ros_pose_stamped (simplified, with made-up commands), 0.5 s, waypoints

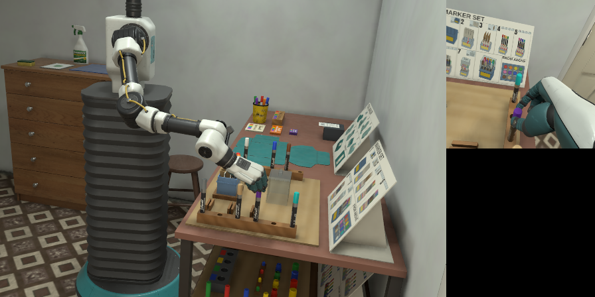R 520 -574 161, 34 35 -87, 89 -43 17, 4, tips 15 33 125, 16 62 126, 6 43 74, -10 40 66, -21 39 60. Base. Camera 411 -1879 731, -1 95 -32, 100 3 7
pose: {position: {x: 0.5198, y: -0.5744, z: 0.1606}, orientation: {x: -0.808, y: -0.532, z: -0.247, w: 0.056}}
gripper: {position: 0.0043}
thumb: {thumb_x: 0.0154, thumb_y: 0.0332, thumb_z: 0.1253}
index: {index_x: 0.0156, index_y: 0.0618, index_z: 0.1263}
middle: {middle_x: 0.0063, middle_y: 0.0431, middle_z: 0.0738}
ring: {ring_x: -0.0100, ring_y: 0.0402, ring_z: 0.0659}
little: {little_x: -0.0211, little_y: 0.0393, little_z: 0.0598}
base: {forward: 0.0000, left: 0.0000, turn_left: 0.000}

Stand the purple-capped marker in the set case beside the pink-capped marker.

pose: {position: {x: 0.5180, y: -0.5717, z: 0.2078}, orientation: {x: -0.803, y: -0.539, z: -0.246, w: 0.058}}
gripper: {position: 0.0000}
thumb: {thumb_x: 0.0173, thumb_y: 0.0513, thumb_z: 0.1179}
index: {index_x: 0.0185, index_y: 0.0447, index_z: 0.1191}
middle: {middle_x: 0.0064, middle_y: 0.0433, middle_z: 0.0684}
ring: {ring_x: -0.0100, ring_y: 0.0402, ring_z: 0.0614}
little: {little_x: -0.0202, little_y: 0.0404, little_z: 0.0547}
